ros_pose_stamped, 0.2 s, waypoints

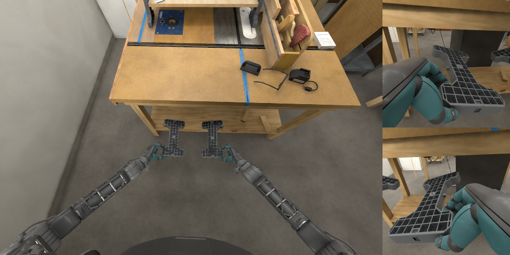R 375 -184 700, 11 60 -79, 99 -14 3, 44, tips 14 17 124, 23 76 125, 6 77 125, -10 43 56. L 374 181 702, 10 -60 -79, -99 -12 -3, 44, tips 16 -17 124, 23 -76 125, 6 -77 125, -10 -43 56. Base. Camera 216 2 1548, 36 1 -93, 3 -100 0
right_pose: {position: {x: 0.3752, y: -0.1838, z: 0.7004}, orientation: {x: -0.711, y: -0.625, z: -0.251, w: 0.200}}
right_gripper: {position: 0.0437}
right_thumb: {thumb_x: 0.0142, thumb_y: 0.0174, thumb_z: 0.1242}
right_index: {index_x: 0.0234, index_y: 0.0755, index_z: 0.1253}
right_middle: {middle_x: 0.0060, middle_y: 0.0767, middle_z: 0.1250}
right_ring: {ring_x: -0.0099, ring_y: 0.0429, ring_z: 0.0556}
left_pose: {position: {x: 0.3736, y: 0.1812, z: 0.7017}, orientation: {x: 0.704, y: -0.633, z: 0.252, w: 0.203}}
left_gripper: {position: 0.0437}
left_thumb: {thumb_x: 0.0158, thumb_y: -0.0174, thumb_z: 0.1242}
left_index: {index_x: 0.0233, index_y: -0.0757, index_z: 0.1254}
left_middle: {middle_x: 0.0060, middle_y: -0.0765, middle_z: 0.1251}
left_ring: {ring_x: -0.0101, ring_y: -0.0433, ring_z: 0.0556}
base: {forward: 0.0000, left: 0.0000, turn_left: 0.000}

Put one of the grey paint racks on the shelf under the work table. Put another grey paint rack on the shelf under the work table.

right_pose: {position: {x: 0.3759, y: -0.1841, z: 0.6625}, orientation: {x: -0.710, y: -0.626, z: -0.254, w: 0.199}}
right_gripper: {position: 0.0291}
right_thumb: {thumb_x: 0.0162, thumb_y: 0.0593, thumb_z: 0.1093}
right_index: {index_x: 0.0217, index_y: 0.0533, index_z: 0.1193}
right_middle: {middle_x: 0.0053, middle_y: 0.0553, middle_z: 0.1180}
right_ring: {ring_x: -0.0099, ring_y: 0.0425, ring_z: 0.0560}
left_pose: {position: {x: 0.3739, y: 0.1811, z: 0.6638}, orientation: {x: 0.703, y: -0.633, z: 0.253, w: 0.201}}
left_gripper: {position: 0.0297}
left_thumb: {thumb_x: 0.0178, thumb_y: -0.0593, thumb_z: 0.1085}
left_index: {index_x: 0.0215, index_y: -0.0531, index_z: 0.1194}
left_middle: {middle_x: 0.0054, middle_y: -0.0559, middle_z: 0.1190}
left_ring: {ring_x: -0.0101, ring_y: -0.0433, ring_z: 0.0555}
base: {forward: 0.0000, left: -0.0002, turn_left: 0.000}
